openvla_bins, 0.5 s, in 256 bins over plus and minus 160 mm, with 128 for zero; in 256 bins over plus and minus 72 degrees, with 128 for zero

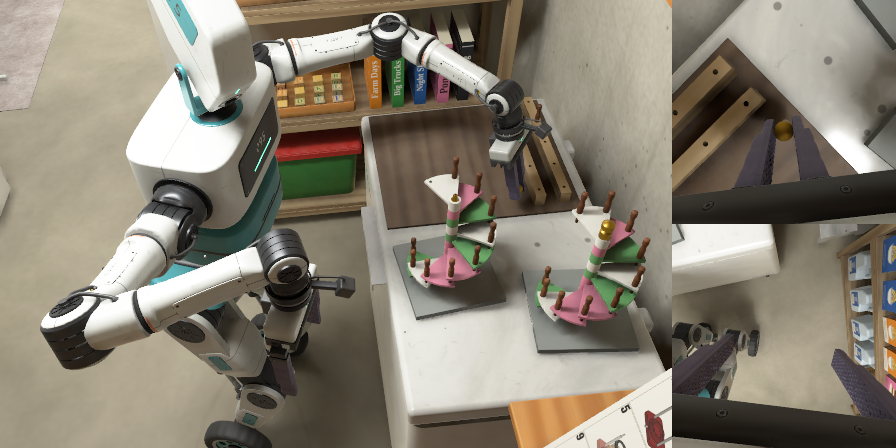R -57 213 1136, 6 65 76, -26 74 -62, 128. L 426 -79 1601, 27 72 64, -52 67 -53, 22. Base. Camera 1248, -6 -65 -76

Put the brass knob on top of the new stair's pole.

128 128 128 128 128 128 255 114 95 68 128 129 129 19 128 128 128
